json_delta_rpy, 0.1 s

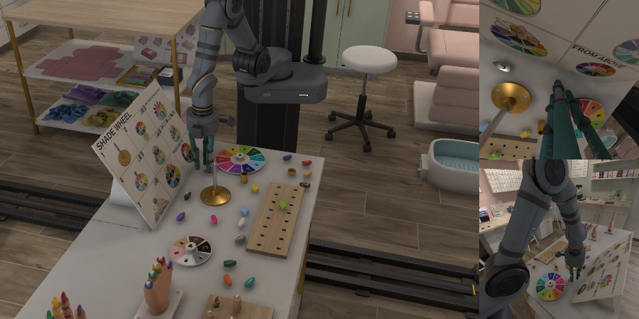R 425 -237 38, -1 -1 -100, -67 -74 1, 26. Base. Camera 1769 -139 985, -82 1 -57, 1 100 1

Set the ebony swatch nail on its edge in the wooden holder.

{"arm": {"position": {"x": 12.1, "y": -11.4, "z": 14.5}, "rotation": {"roll": -2.3, "pitch": -0.3, "yaw": -10.3}, "grip": 0.18}}
